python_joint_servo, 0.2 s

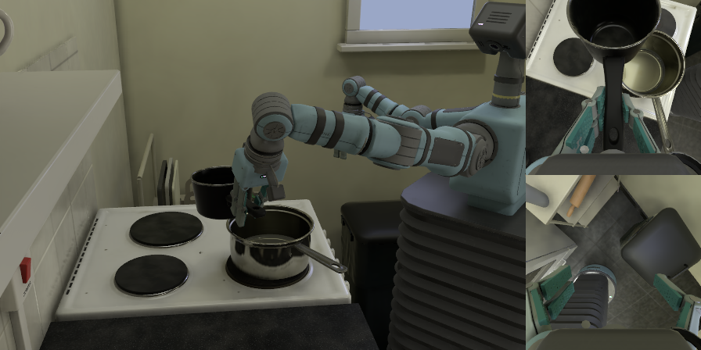R joints 70 0 45 0 -115 0, 552 -211 915, 0 0 -100, 0 -100 0, 120. L joints 3 108 36 124 -99 -73, 270 648 1099, 40 -19 -90, -44 -90 -1, 24. Torso joints 277. Camera -352 1361 1546, 59 -72 -37, -77 -63 0
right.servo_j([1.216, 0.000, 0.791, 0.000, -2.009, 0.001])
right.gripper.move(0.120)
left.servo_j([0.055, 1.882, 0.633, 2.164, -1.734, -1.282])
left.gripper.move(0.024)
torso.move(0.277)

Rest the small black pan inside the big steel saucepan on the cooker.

right.servo_j([1.214, 0.000, 0.794, 0.001, -2.009, 0.000])
left.servo_j([0.060, 1.905, 0.633, 2.150, -1.829, -1.423])
left.gripper.move(0.001)
